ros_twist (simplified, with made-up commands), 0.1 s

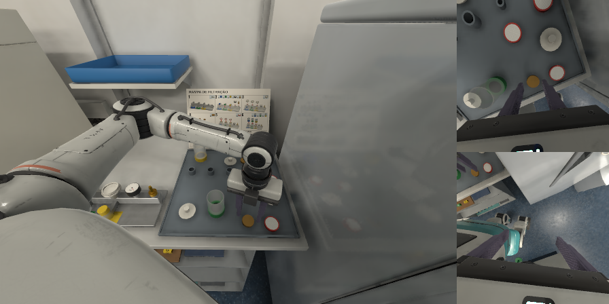R 161 -243 1179, 0 0 -100, 0 -100 0, 128. L 380 114 916, 0 0 -100, 22 -98 0, 50. Base. Head 31 40. Camera 142 44 1371, 65 40 -64, 52 -85 0

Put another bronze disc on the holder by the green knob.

right_twist: {linear: {x: 0.000, y: 0.000, z: 0.000}, angular: {x: 0.00, y: 0.00, z: 0.00}}
right_gripper: {position: 0.128}
left_twist: {linear: {x: 0.000, y: -0.001, z: -0.041}, angular: {x: 0.00, y: 0.00, z: 0.00}}
left_gripper: {position: 0.050}
cmd_vel: {linear: {x: 0.000, y: 0.000}, angular: {z: 0.00}}
head: {pan: 0.00, tilt: 0.00}
